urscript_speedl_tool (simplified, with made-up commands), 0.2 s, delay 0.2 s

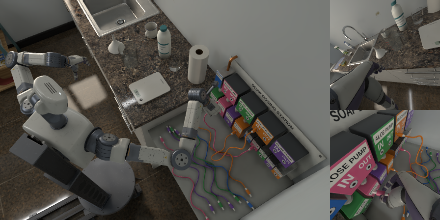R 236 1197 713, 20 78 59, 65 34 -68, 2, tips 15 35 125, 16 59 126, 6 45 63, -10 41 57, -22 41 52. L -526 1104 904, 0 100 0, -47 0 -88, 96, tips 15 12 123, 21 -106 124, 4 -106 125, -13 -107 122, -28 -104 102. Base. Camera 1375, -4 87 50, 100 4 0

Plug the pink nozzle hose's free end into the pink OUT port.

right: speedl(in_tool([0.111, 0.026, 0.005, -0.17, 0.14, 0.16]), a=5)
right: rq_move(255)
right: set_thumb([0.000, 0.000, 0.000])
right: set_index([0.000, 0.000, 0.000])
right: set_middle([0.000, 0.000, 0.000])
right: set_ring([0.000, 0.000, 0.000])
right: set_little([0.000, 0.000, 0.000])
left: speedl(in_tool([0.000, 0.000, 0.000, 0.00, 0.00, 0.00]), a=5)
left: rq_move(0)
left: set_thumb([0.000, 0.000, 0.000])
left: set_index([0.000, 0.000, 0.000])
left: set_middle([0.000, 0.000, 0.000])
left: set_ring([0.000, 0.000, 0.000])
left: set_little([0.000, 0.000, 0.000])
set_base([0.000, 0.000, 0.00])
